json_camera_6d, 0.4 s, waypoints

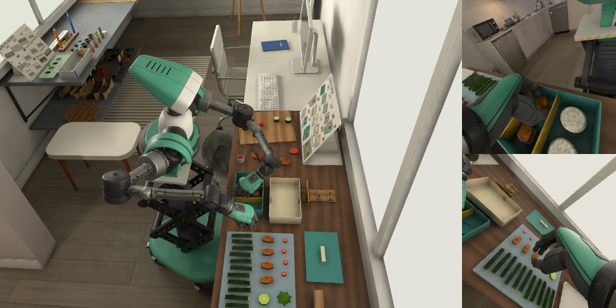R 51 262 1402, 6 72 69, 99 -10 2, 13, tips 15 33 125, 24 61 125, 6 61 125, -10 40 66, -21 39 59. L 47 175 1733, -26 59 76, 76 -36 54, 20, tips 15 -22 124, 15 -71 125, 7 -43 74, -10 -40 66, -21 -39 59. Base. Camera 2214, -7 -72 -69
{"right": {"position": [0.051, 0.262, 1.402], "rotation": [-0.085, -0.681, 0.727, 0.994, -0.105, 0.018], "gripper": 0.013, "thumb": [0.015, 0.033, 0.125], "index": [0.024, 0.061, 0.125], "middle": [0.006, 0.061, 0.125], "ring": [-0.010, 0.040, 0.066], "little": [-0.021, 0.039, 0.059]}, "left": {"position": [0.047, 0.175, 1.733], "rotation": [-0.596, -0.719, 0.358, 0.760, -0.362, 0.539], "gripper": 0.020, "thumb": [0.015, -0.022, 0.124], "index": [0.015, -0.071, 0.125], "middle": [0.007, -0.043, 0.074], "ring": [-0.010, -0.040, 0.066], "little": [-0.021, -0.039, 0.059]}, "base": [0.000, 0.000, 0.000]}

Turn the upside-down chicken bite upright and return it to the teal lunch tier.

{"right": {"position": [0.051, 0.262, 1.402], "rotation": [-0.085, -0.681, 0.727, 0.994, -0.105, 0.018], "gripper": 0.013, "thumb": [0.015, 0.033, 0.125], "index": [0.024, 0.061, 0.125], "middle": [0.006, 0.061, 0.125], "ring": [-0.010, 0.040, 0.065], "little": [-0.021, 0.039, 0.059]}, "left": {"position": [0.047, 0.179, 1.737], "rotation": [-0.596, -0.719, 0.358, 0.761, -0.362, 0.539], "gripper": 0.020, "thumb": [0.015, -0.023, 0.124], "index": [0.015, -0.071, 0.125], "middle": [0.007, -0.043, 0.074], "ring": [-0.010, -0.040, 0.066], "little": [-0.021, -0.039, 0.059]}, "base": [0.000, 0.000, 0.000]}
